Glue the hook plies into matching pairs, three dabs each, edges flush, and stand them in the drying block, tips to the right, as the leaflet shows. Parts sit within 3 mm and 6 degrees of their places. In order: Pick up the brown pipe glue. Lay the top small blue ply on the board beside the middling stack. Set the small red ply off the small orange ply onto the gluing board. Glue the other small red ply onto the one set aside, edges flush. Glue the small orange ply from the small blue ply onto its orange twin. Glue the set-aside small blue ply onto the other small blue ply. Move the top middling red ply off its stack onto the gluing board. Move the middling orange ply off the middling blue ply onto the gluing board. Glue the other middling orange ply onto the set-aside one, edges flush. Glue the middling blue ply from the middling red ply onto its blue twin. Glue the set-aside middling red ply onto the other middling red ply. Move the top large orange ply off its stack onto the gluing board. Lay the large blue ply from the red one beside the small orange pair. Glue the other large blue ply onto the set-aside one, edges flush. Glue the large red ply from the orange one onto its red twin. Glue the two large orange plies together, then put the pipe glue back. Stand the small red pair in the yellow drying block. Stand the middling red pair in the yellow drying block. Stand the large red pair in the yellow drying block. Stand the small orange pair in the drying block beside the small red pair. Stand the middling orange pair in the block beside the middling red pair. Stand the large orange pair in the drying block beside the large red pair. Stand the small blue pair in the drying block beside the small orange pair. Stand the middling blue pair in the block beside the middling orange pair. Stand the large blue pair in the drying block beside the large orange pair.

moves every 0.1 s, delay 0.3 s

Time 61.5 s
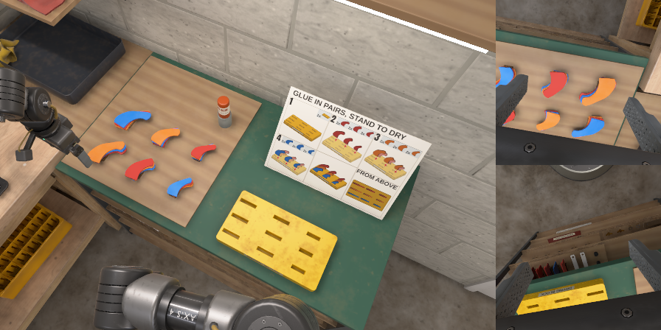C564 R462716271500600500413500550110e517628254 L392710362500600500413500550110e338621339

hold
R500502500 L500502500
R500509500e500509500 L500509500e500509500
R500518500e500518500 L500518500e500518500
R500526500e500526500 L500526500e500525500
R500529500e500528501 L500529500e500527501
R500528500e500528501 L500528500e500527501
R500525500e500525500 L500525500e500525501
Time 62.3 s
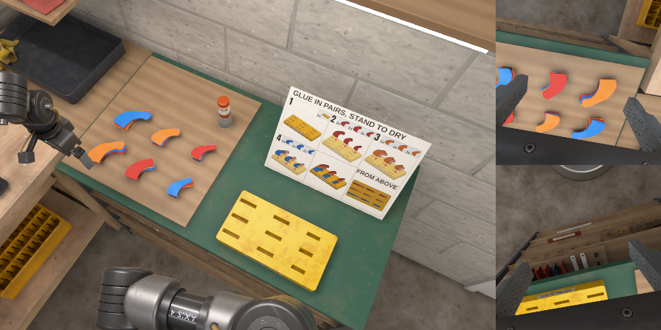C564 R462720271500600500413500550110e517634254 L392715362500600500413500550110e338627339

R500522500e500523500 L500522499e500523500
R500517499e500518498 L500517499e499519499
R500509499e500510497 L500509500e499512499
L500502500
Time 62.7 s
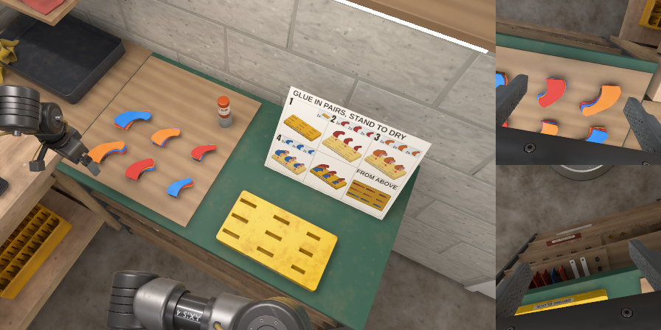C564 R462731271500600500413500550110e517644255 L392726362500600500413500550110e338637339

hold
hold
hold
hold
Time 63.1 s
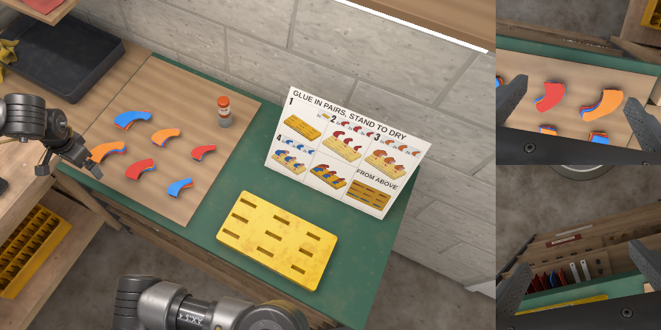C564 R462735271500600500413500550110e517647254 L392729362500600500413500550110e338640339

R501500502501503500492 L501500500500503500490
R501499504502507500500e498493498 L503499499501507500500
R503499507503512500500e497487496 L505498498501513500500
R504498509503516500500e496489497 L507497497501517500500
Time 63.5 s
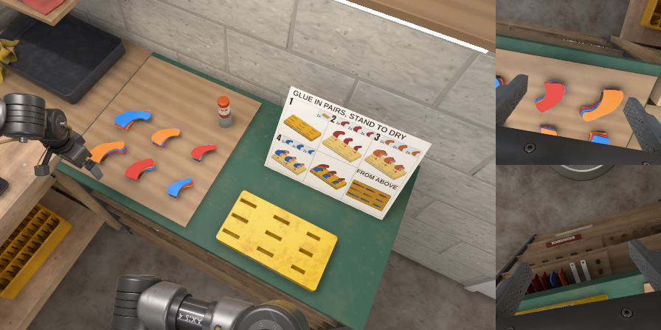C564 R462735271500600501414500551108e517647254 L392729362500600500414500551105e338640339

R504498510504519500500e498490497 L508496498501520500500
R505498511505520500500e495486497 L508496498502521500500
R505498511505520500500e495487497 L508497498502521500500
R505498511505520500500 L508497497502521500490
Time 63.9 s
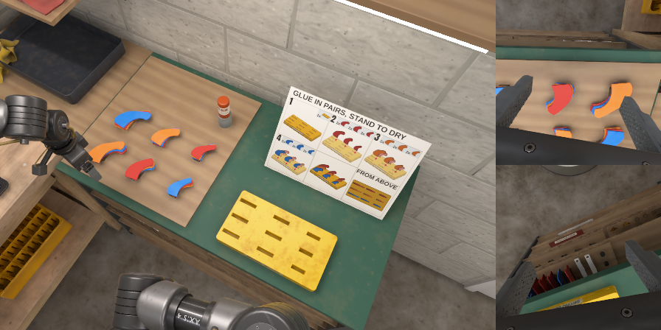C564 R463734274501600505426497567102e516642253 L395728361500600501427499568100e340639338

R505498511505520500500 L508496497502521500500
R506498511505520500492 L509496498502521500500
R506497511505520500500 L509497498501521500500
R505497511505520501500 L509497498501521500500
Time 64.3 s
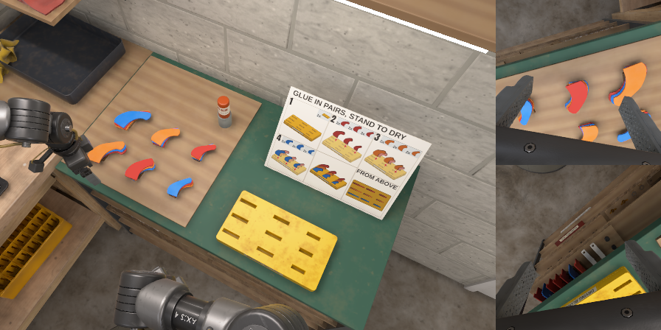C564 R465733279503599511447492585102e515639252 L398727360501600504450497586090e343637337

R505497512506520501500 L508496497502521500500
R505497511506520501500 L508496497502521501500e504500500
R506497511506520502500 L508497496502521501500
R507497511506519502500 L509497497502521501500
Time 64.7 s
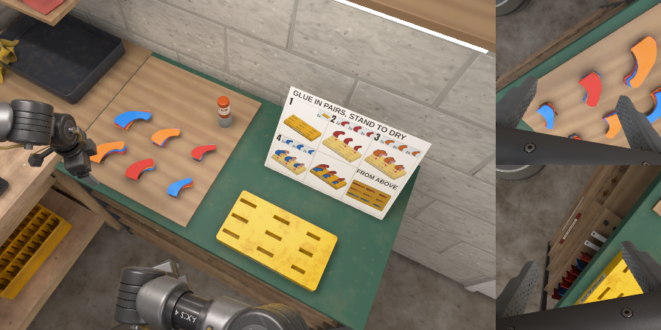C564 R467732284506598517473485595094e515639252 L401726360502600505477495597090e345635337

R507497512506519502500 L509497497502521501500
R506496511506519502492e498497500 L508496497502521501491
R506495511506520503500e498495499 L508497496502521501500
R506495511507520503500 L508497496502521501500
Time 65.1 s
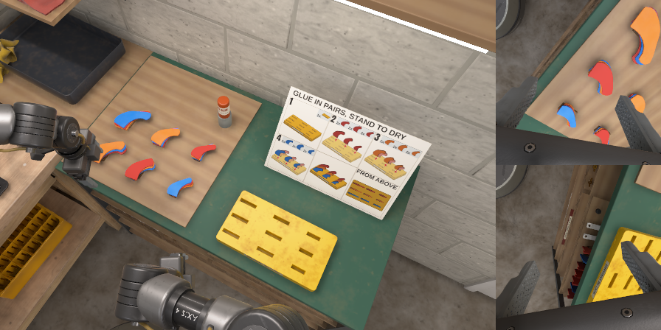C564 R470731288508597523500477597094e515639252 L405724359502600508506492600090e347635336

R507495511507520503500 L508497497502521501500
R507496511507519503500 L508497497502520501500
R507495511507519504500 L508497497502521501500
R507495511507518504500e497492497 L508497496502521501500
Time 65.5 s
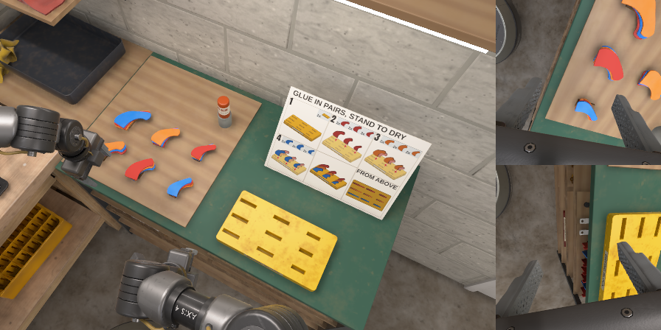C564 R472729293511595529527469591086e515637251 L408723357503600509535490593081e349633335

R508494511507518504500e493486497 L507496496502521501500e503502500
R507494511508519504500e493488498 L507496496502521501490
R507493511508519504500 L507497496502521502500
R507494511508518504492 L508498496503520502500
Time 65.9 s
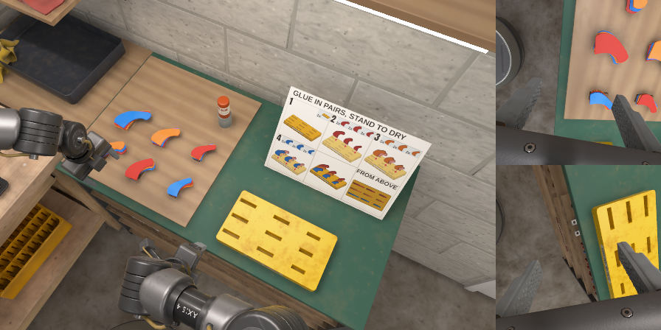C564 R475727297514593534551464578086e513635251 L411722356505599511560488579081e351632335

R509494510508518505500 L509497496503520502500
R508494510508518505500 L509497496503521502500
R508493510508518506500 L508497496502521502500
R507492511509518506500 L507497496502521502500
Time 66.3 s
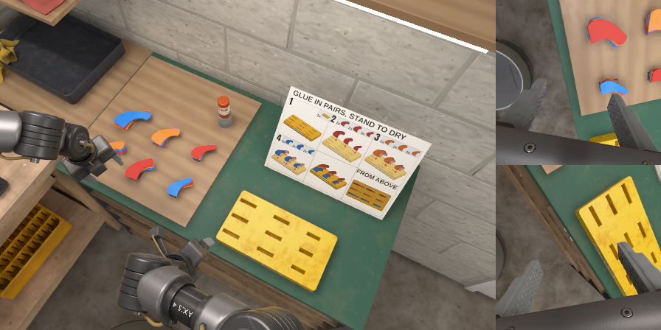C564 R478725302518590540571460558084e513633250 L414721355506599513580488558071e353631334

R508492511509518506500 L507497496502521502500
R509492510509518505500 L508497495503521502490
R509492510510517506500 L508498495503521502500
R508492510510517506492 L507497495503520502500e505493495
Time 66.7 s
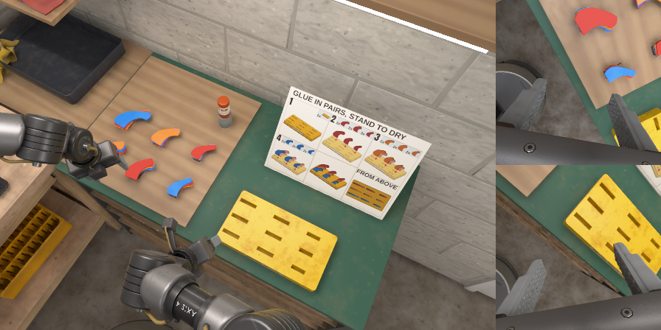C564 R481722306521587545586462533078e513633250 L417720353507599514594489532071e356629333

R508491510510517507500 L507497495502521502500e506492494
R509491510510517507500 L507497495502521502500
R509491509510517507500e498493497 L507498495503521503500
R509491509510516507500e492486497 L508497495503520502500
